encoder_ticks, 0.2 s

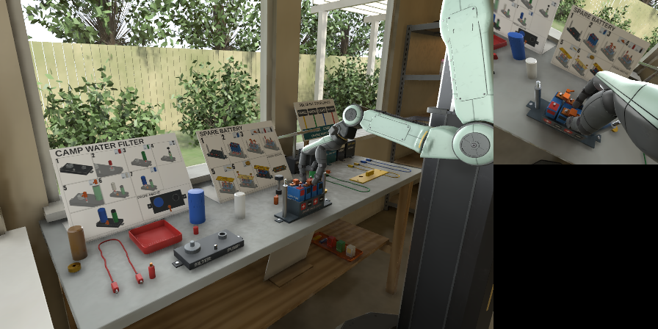R joints 76 -23 124 15 -66 -1, 241 -297 126, 22 11 -97, 32 -95 -3, 13, tips 19 34 149, 20 78 150, 8 53 86, -13 49 79. Torso joints 757. Base. Camera 813 566 481, -35 -89 -28, -93 36 -1
2909,1787,3454,2217,1295,2034,13,19,34,149,20,78,150,8,53,86,-13,49,79,757,0,0,2048

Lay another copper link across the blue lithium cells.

2909,1787,3457,2216,1291,2035,12,19,34,149,20,77,150,8,53,88,-13,48,79,757,0,0,2048
